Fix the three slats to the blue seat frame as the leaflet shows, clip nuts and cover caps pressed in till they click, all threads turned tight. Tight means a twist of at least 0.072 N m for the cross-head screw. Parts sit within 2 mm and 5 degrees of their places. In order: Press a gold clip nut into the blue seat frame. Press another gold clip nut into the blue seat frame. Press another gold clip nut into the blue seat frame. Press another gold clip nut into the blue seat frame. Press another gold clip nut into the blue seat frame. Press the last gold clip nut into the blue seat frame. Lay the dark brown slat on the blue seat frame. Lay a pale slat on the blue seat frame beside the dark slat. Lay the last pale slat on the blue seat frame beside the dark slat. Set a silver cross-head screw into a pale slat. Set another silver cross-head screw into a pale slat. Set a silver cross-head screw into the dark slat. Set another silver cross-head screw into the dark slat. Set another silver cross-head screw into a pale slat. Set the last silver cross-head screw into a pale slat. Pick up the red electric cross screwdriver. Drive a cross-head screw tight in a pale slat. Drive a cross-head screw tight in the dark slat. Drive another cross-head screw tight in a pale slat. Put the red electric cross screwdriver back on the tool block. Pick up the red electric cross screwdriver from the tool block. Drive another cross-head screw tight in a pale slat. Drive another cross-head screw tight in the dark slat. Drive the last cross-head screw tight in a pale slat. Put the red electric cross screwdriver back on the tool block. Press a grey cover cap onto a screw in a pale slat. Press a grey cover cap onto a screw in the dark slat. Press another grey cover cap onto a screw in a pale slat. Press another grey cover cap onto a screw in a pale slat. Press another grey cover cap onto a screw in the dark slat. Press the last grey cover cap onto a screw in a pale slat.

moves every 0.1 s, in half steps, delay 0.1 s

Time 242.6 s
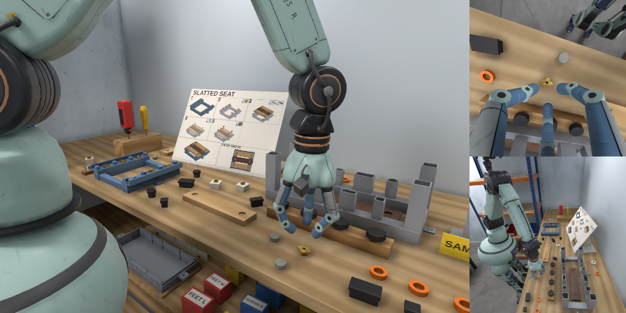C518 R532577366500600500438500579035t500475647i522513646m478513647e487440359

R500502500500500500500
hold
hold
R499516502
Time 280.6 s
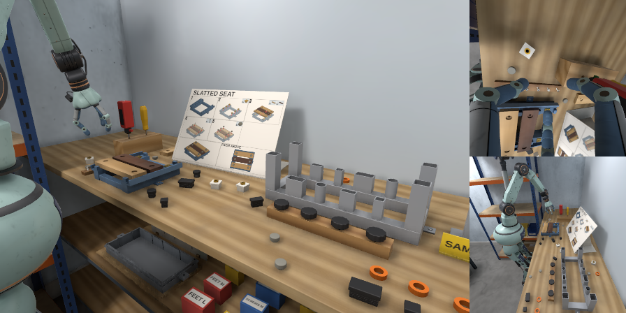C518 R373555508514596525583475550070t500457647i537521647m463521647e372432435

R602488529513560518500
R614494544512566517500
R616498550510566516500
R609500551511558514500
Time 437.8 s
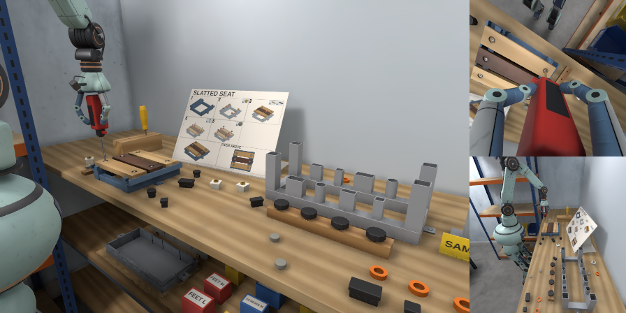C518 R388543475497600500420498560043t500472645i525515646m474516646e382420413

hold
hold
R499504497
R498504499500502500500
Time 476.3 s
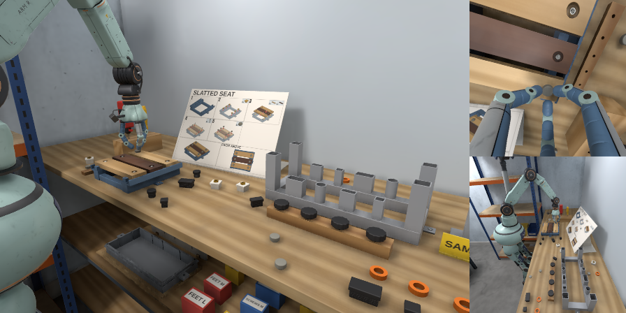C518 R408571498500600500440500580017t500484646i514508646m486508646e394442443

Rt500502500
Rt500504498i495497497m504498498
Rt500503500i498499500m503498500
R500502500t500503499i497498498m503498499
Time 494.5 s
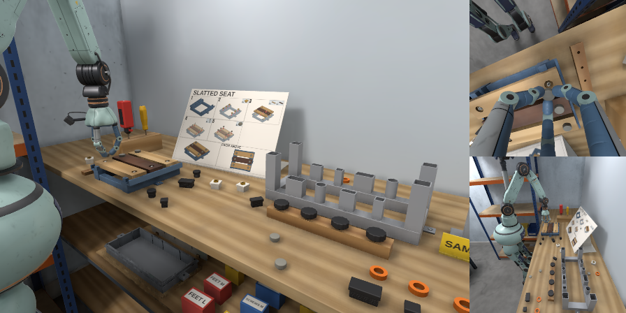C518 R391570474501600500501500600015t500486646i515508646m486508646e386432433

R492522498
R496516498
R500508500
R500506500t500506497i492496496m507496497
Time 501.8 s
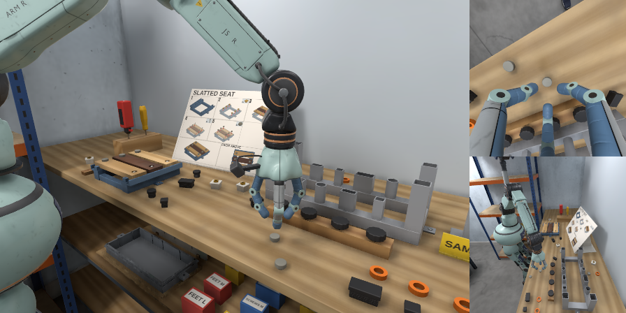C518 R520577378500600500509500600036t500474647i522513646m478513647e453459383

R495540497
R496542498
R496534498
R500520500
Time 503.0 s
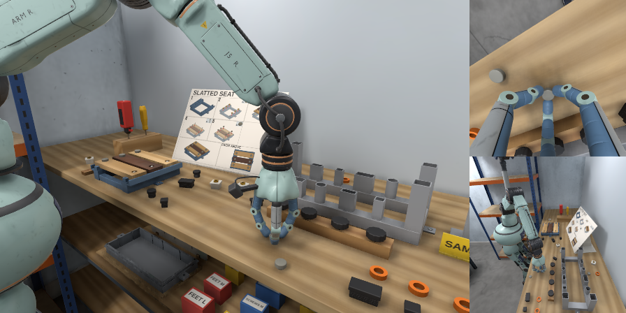C518 R519587378500600500510500599018t500483647i515509647m485508647e456464383

Rt500509496i490494495m511494495
Rm510495495
hold
hold
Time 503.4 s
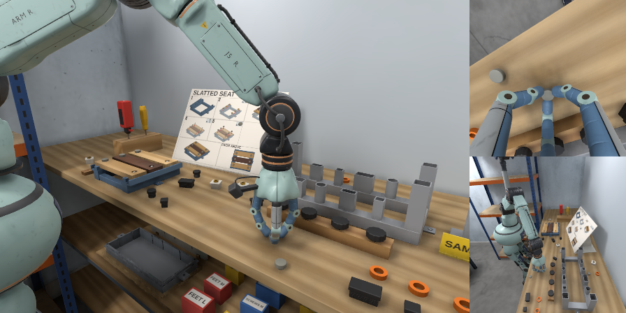C518 R519587378500600500510500599016t500484646i514508646m487508646e456464383

R497484501t500507497
R492466507
R477458529
R458460553
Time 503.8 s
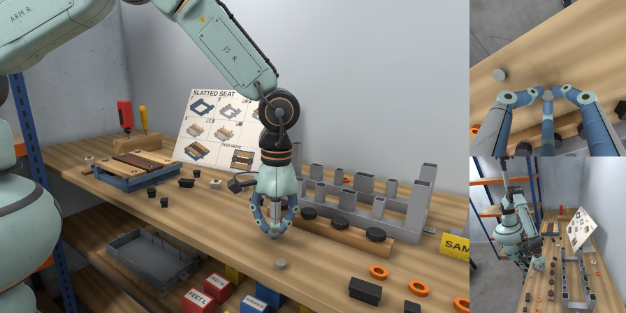C518 R518583379500600500510500599016t500484646i514508646m487508646e453459384

R439468577
R425478594
R420486601
R418488600
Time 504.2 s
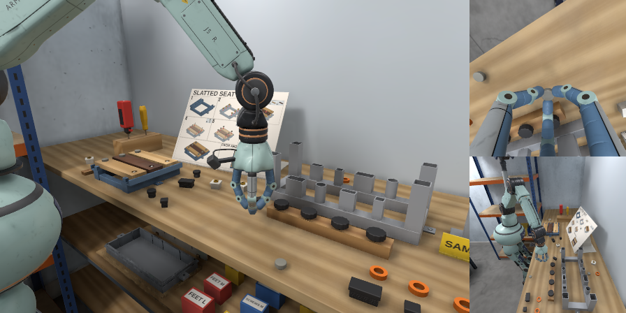C518 R504577396500600499510501599016t500484646i514508646m487508646e444448395

R419490598
R418488600
R420488601
R421488599
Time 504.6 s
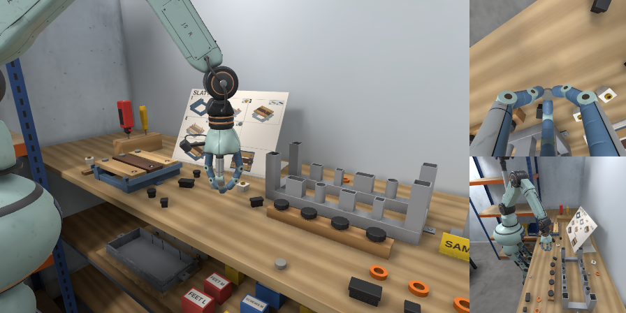C518 R489574415501600499510501599016t500484646i514508646m487508646e437443404

R421490599
R421488599
R418488600
R420488601
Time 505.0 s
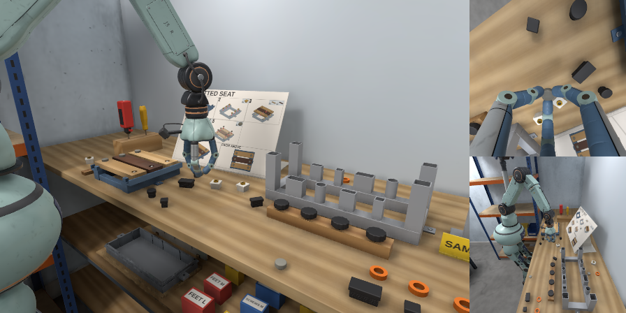C518 R471572437500600499510501599016t500484646i514508646m487508646e426438414

R420490601
R421488599
R426490593
R434494581
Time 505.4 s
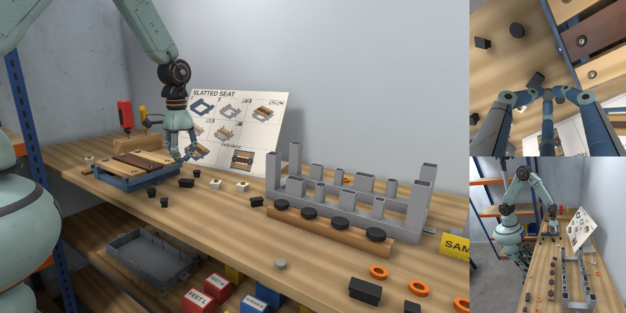C518 R452569461500600499510500599016t500484646i514508646m487508646e414437426

R452502559
R472508537
R487506516
R498502504
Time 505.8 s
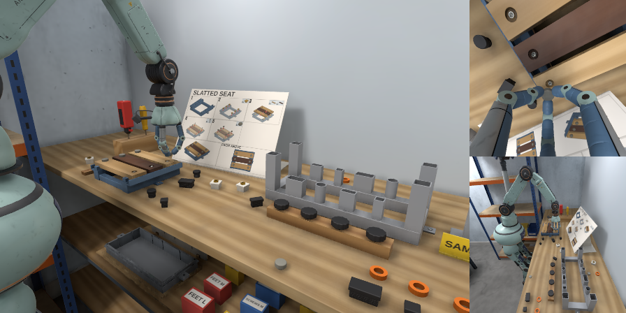C518 R443570472500600500510500599016t500484646i514508646m487508646e411438430

hold
hold
R496514496
R492526494
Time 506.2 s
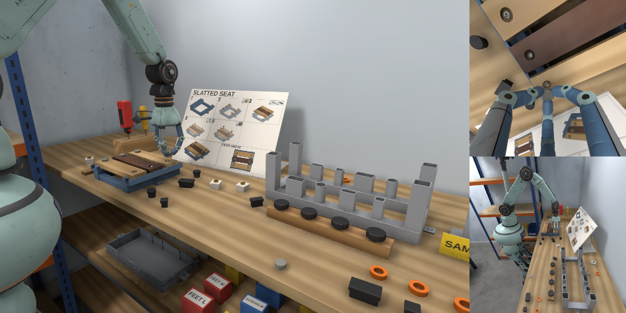C518 R443570473500600500510500599016t500484646i514508646m487508646e411439431

R494526495
R498516499
R500508500
Rt500505498i492495496m507496497
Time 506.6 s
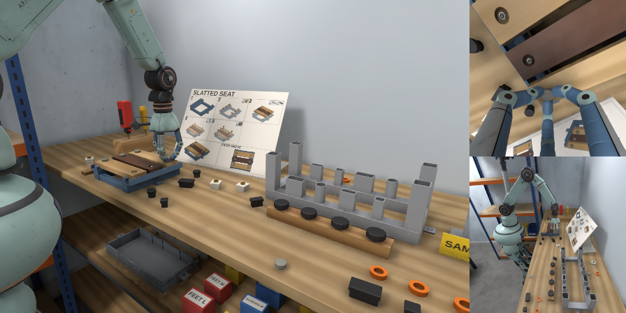C518 R442574472500600500510500599016t500484646i514508646m487508646e412440432

Rt500502499i497498499m502499499
Rt500499500i501501500m499501500
Rt500497500i503502500m497502500
Rt500496500i504502500m496502500
Ri503502500
Rt500496501m497502501
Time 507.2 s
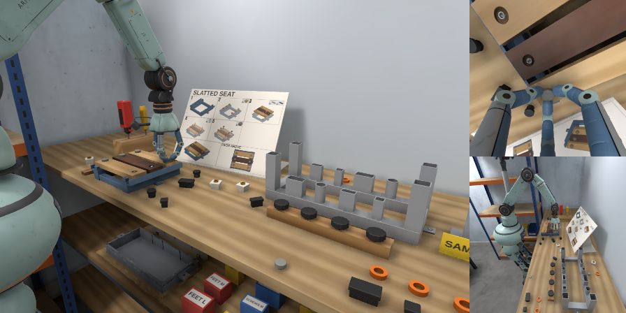C518 R442574472500600500510500599019t500482645i516509645m485509645e412440432

Ri503502501m497502501
hold
Rt500496501m497502501
R500500500
R500498500i503502501
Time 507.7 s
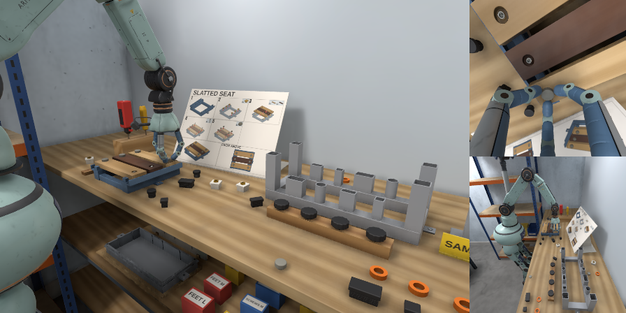C518 R442574472500600500510500599024t500480645i518510645m483510645e412440432

R500494500t500503501i497499501m502499501
R500486500t500503500i499500500m500500501
R500478500t500504499i494497498m505497498
R500482500t500504500i496498500m504498500
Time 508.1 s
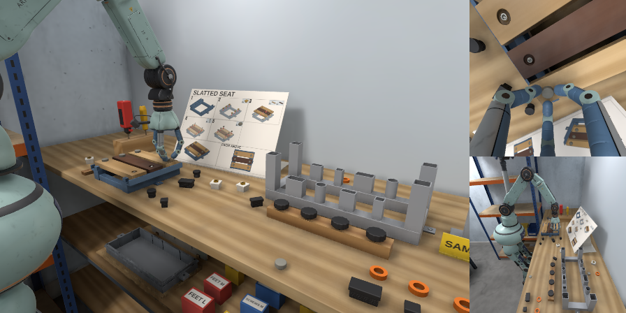C518 R442572472500600500510500599024t500481646i517510646m483510647e412439431

R497492501
Rt500503501i498499501m502499501
Rt500504500i497498500m504498500
Rt500504500i496498500m504498500
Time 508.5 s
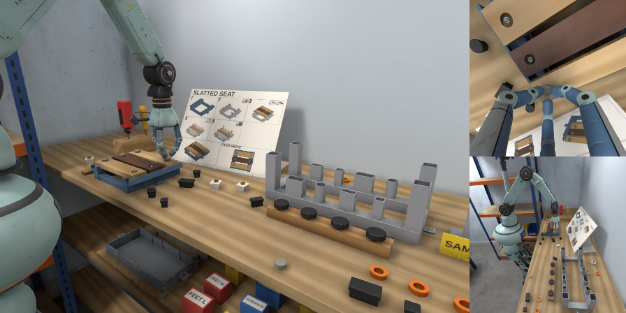C518 R442571472500600500510500599016t500485647i514508646m487508647e411438430

R500502500t500502499i497498499m503498499
Rt500505497i493496496m507496496
R500504500t500501499i499499499m502499499
R500506500t500503499i496497498m504497498
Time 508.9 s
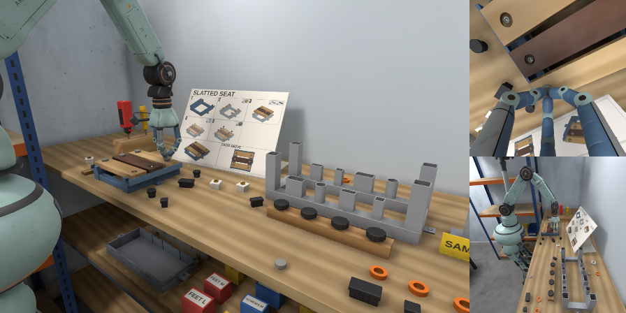C518 R442571472500600500510500599004t500489645i508505644m492505645e411438430

R500510500t500505498i494496497m506496497
R500514500t500506498i492496496m507496496
R500516500t500505498
R500518500t500502499i497498498m504498498
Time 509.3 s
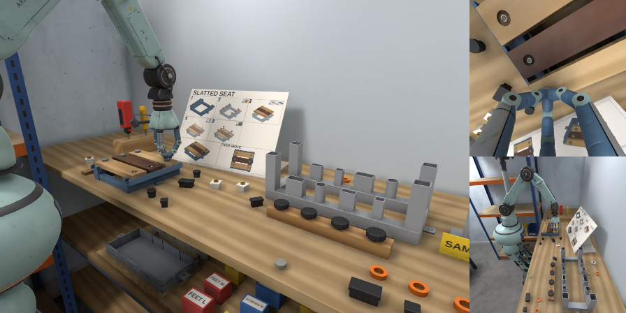C518 R442573472500600500510500599000t500492644i507504644m494503644e411439431

R500524500t500503499i494497497m506496497
R500524500
hold
hold
R500510500t500501500i496498498m504498498
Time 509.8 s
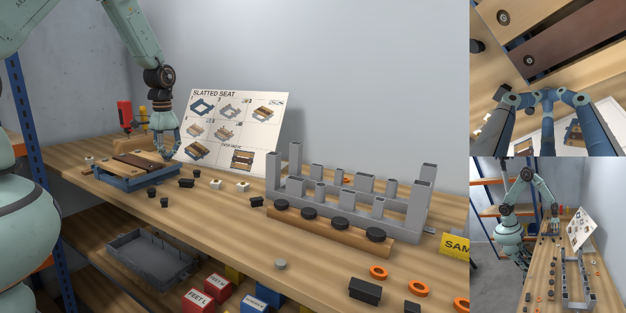C518 R442573472500600500510500599000t500493643i507504643m494504643e412439432

R503496499t500493502i504502501m496502501
R507488490t500485503i513507503m487507503
R517484475t500483503i515509503m484509503
R536488447
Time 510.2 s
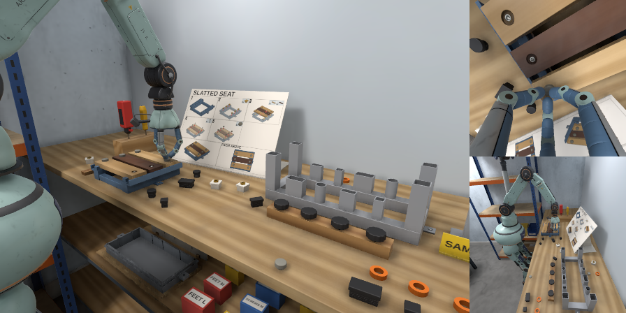C518 R443571470500600500510500599022t500480646i516509646m485509646e412438429

R555494422
R568498405
R572502398498498499500
R574502394
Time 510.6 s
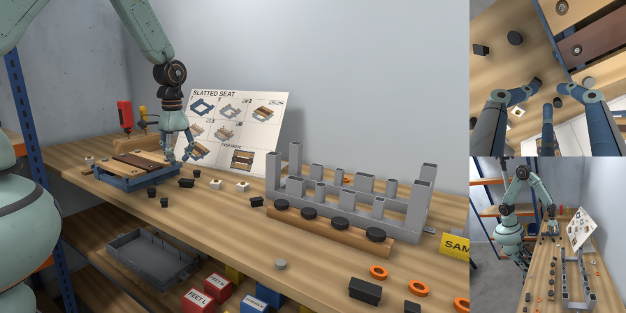C518 R455570453500600500510500599035t500474647i522513647m478513647e416436422

R571502395
R571502395
R573502396500498500500
R573502396
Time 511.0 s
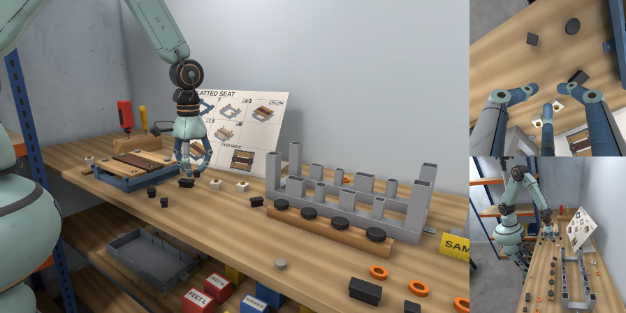C518 R470571430500600500509500600036t500474647i522513647m478513647e424436412

R573502396
R573502396
R573502396
R574502394498498499500
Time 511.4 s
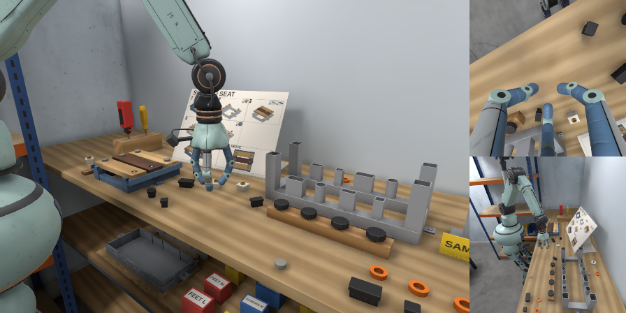C518 R488571405499600501508499600036t500474647i522513647m478513647e435439397

R574502394
R574502394
R572502398
R572504398
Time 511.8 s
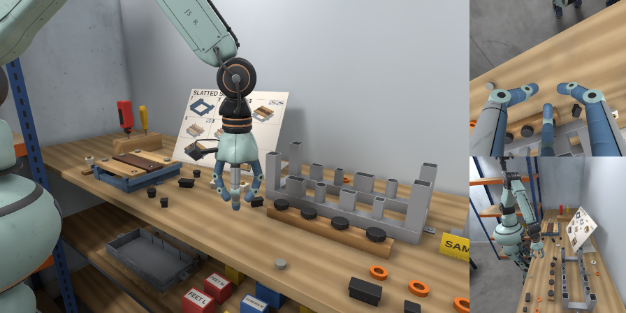C518 R503571382499600500507500600036t500474647i522513647m478513647e444446385

R572504398499498497500
R567508404
R559514415
R539522446
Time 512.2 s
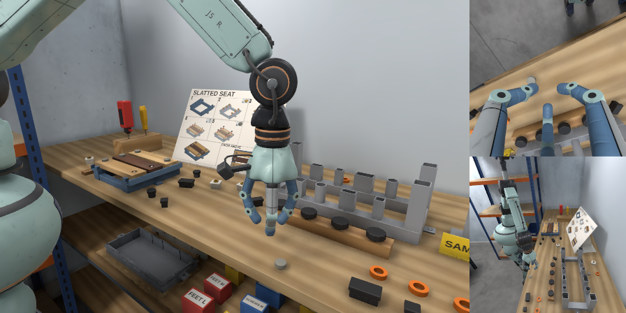C518 R516573363500600500507500600036t500474647i522513647m478513647e449453376

R521526472
R506518492
hold
hold
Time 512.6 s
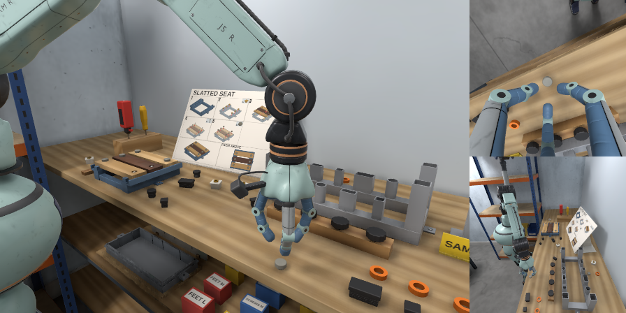C518 R520577357500600500507500600036t500474647i522513647m478513647e454460372

hold
R498518499
R496534498
R495544497
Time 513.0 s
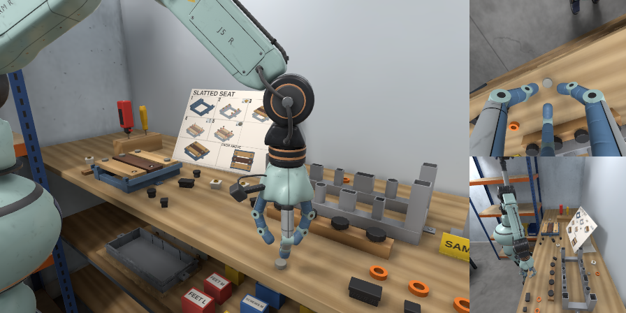C518 R519581357500600500507500600036t500474647i522513647m478513647e455462371

R496544498500502500500
R497536501
R500522500
R500510500
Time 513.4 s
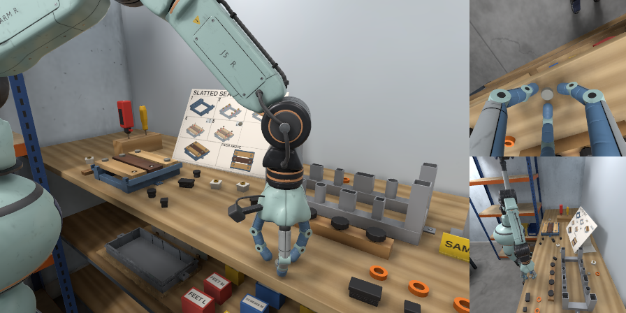C518 R519588357500600500507500600035t500474647i522513647m478513647e457466371

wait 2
R498500499
R498496499t500506500i495497500m505497500
Rt500512500i490494500m510494500
Rt500510500i492495500m508495500
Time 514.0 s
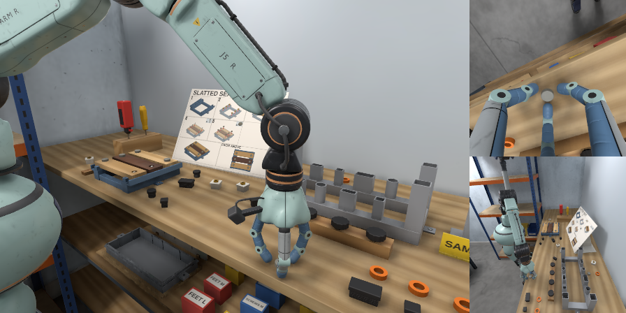C518 R519588357500600500507500600034t500475647i522512647m478513647e457466371

Rt500504499i494497498m506497498
Rt500506496i491495495m509495495
Rt500509496i489493494m512493494
Ri490494495m510494495
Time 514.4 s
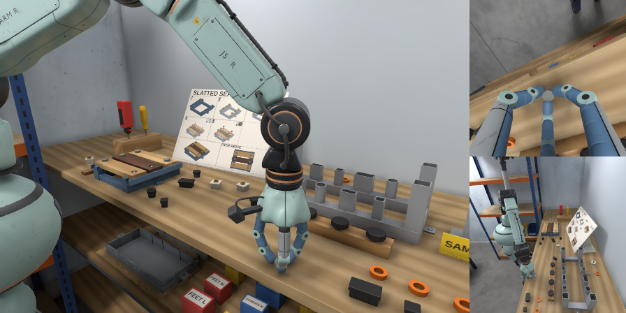C518 R519587357500600500507500600017t500484646i514508646m486508646e457465371

Rt500508497
hold
R500498500
R498484504
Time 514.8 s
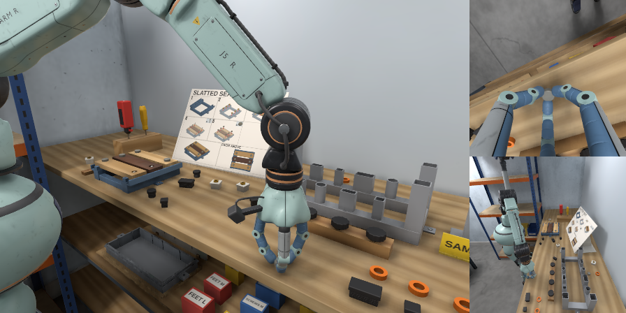C518 R519587357500600500507500600016t500485646i514508646m486508646e457465371

R494468508
R477458529
R459460551
R440470575
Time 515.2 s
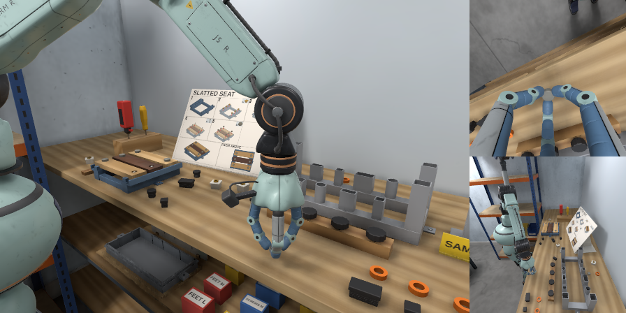C518 R515581361500600500508500600016t500485646i514508646m486508646e454460373

R425480590
R417486597
R417488597
R417490597
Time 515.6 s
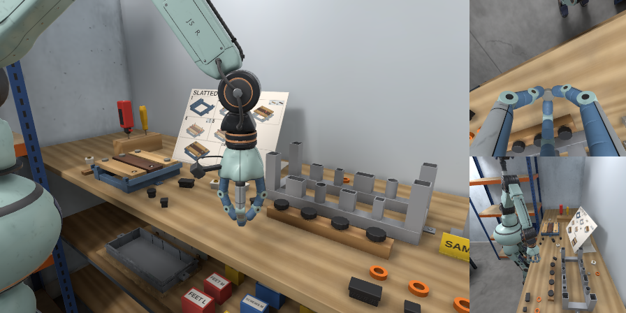C518 R500576380501600500507500600016t500485646i514508646m486508646e445448383

R419490598
R418490600
R419490598
R420490596
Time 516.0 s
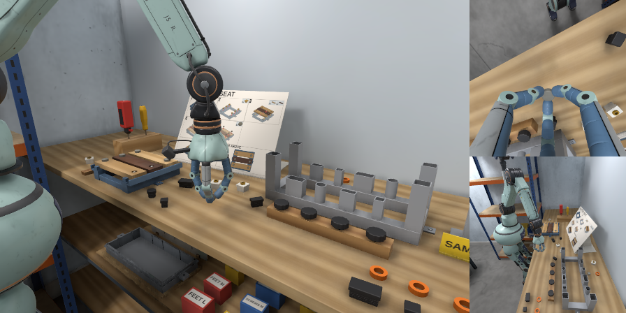C518 R480574404501600500507500600016t500485646i514508646m486508646e433438398

R420490596
R419490598
R417490597
R419488598
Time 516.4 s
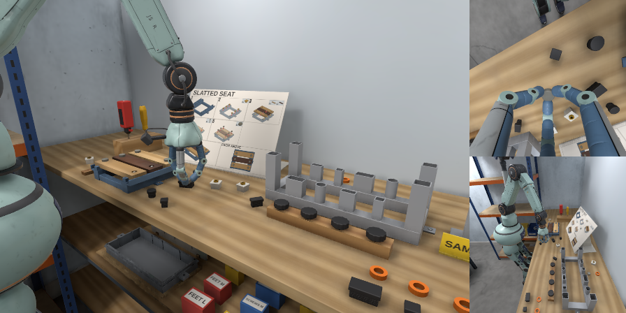C518 R464572423501600500507500600016t500485646i514508646m486508646e425434406

R419488598
R419490598
R419490598499500502500
R424492592
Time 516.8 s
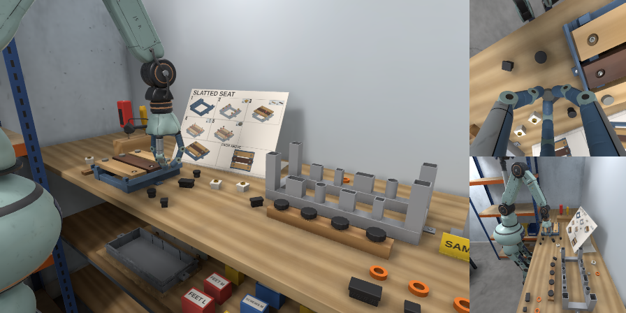C518 R447570444501600500507500600016t500485646i514508646m486508646e414431416

R434496581
R452502559
R472508537
R488506519
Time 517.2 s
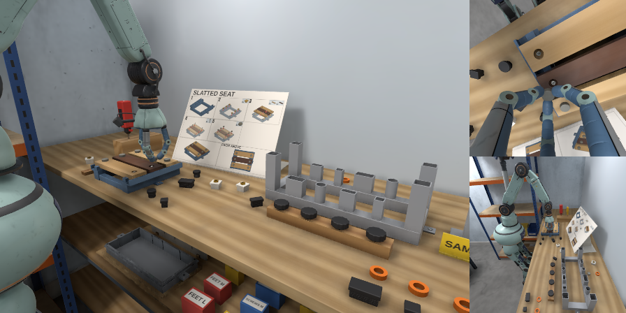C518 R434569459500600499507501600016t500485646i514508646m486508646e407432423

R497502505
hold
hold
R497514496
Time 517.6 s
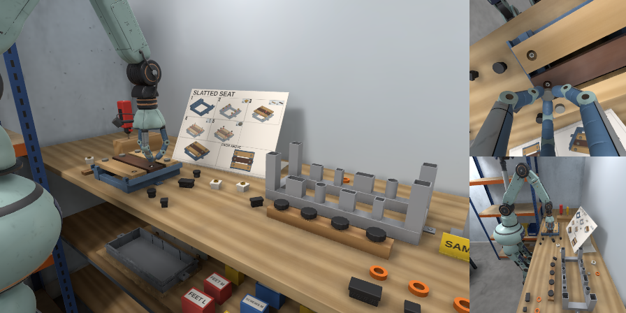C518 R433570461500600499508501600016t500485646i514508646m486508646e407432425

R494526495
R494524495
R497514496
R499508497
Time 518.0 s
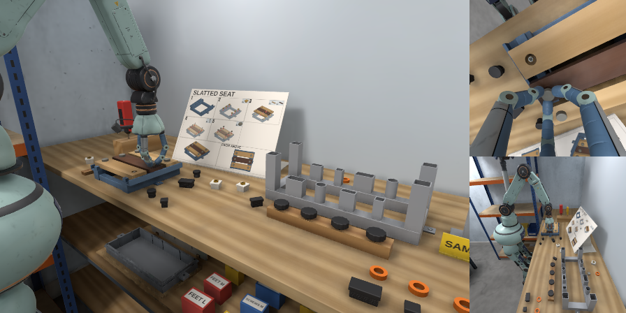C518 R432574460500600500507500600016t500485646i514508646m486508646e408434427

Rt500506497i492496497m507495497
R500504500t500502499i497499499m502498499
Rt500499500i501501500m499501500
Rt500497500i503502500m497502500
Rt500495500i504503500m496503500
hold
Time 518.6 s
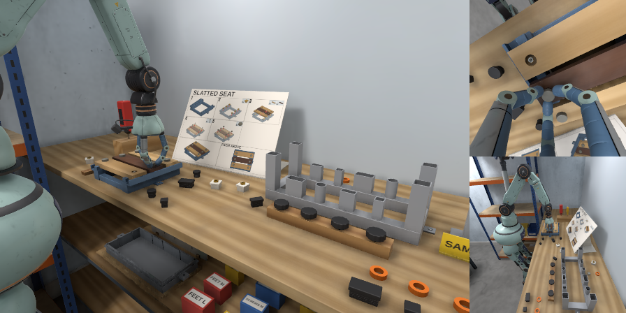C518 R432574460500600500507500600020t500483646i516509646m484509646e408435427

R500502500m497502501
Rt500496501i503502501m497501501
Ri503502501m497501501
Rt500497501i503501501
R500500500i503501501
R500498500m497502501
R500494500t500504501i497498501m503498501
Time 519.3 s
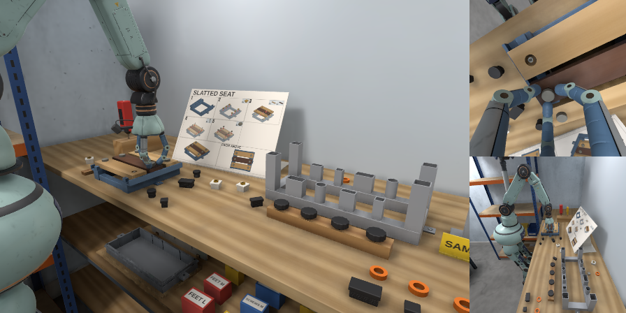C518 R432574460500600500507500600028t500478647i520511646m481511646e408434427

R500486500t500503500i498499500m501499500
R498480499t500505498i493497498m506496498
R498484499t500506500i495498500m505498500
R499492502t500505500i496498500
